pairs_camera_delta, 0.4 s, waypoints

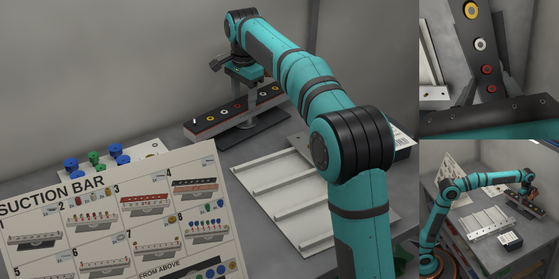R 96 -109 1441, 5 81 59, -61 -44 66, 56. Base. Camera 849, -4 -81 -59

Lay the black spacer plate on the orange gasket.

position x=+0 y=-1 z=+0 rotation rx=-0.1 ry=-0.4 rz=-0.3 grip=+12 | base forward=+0 left=+0 turn_left=+0.0
